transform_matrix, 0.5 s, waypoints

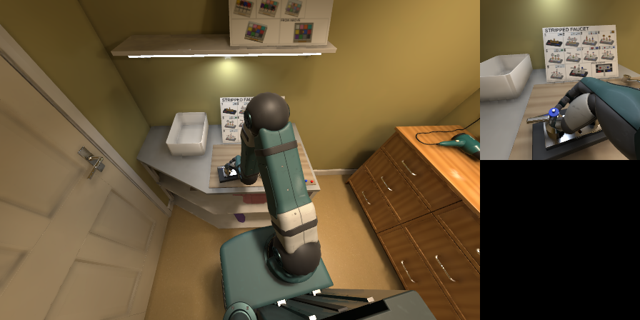R 543 107 108, 38 56 -73, 83 -56 0, 7, tips 13 30 124, 16 60 125, 7 45 63. Base. Head -12 52. Camera 13 157 821, 61 -13 -78, -21 -98 0
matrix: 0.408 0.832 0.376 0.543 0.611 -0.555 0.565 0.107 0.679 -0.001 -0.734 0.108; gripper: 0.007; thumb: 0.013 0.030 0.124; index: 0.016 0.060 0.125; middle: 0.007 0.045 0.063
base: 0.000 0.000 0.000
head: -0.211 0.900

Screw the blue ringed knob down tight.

matrix: 0.403 0.833 0.379 0.544 0.614 -0.553 0.564 0.107 0.679 0.005 -0.734 0.108; gripper: 0.014; thumb: 0.012 0.025 0.124; index: 0.016 0.064 0.125; middle: 0.007 0.044 0.063
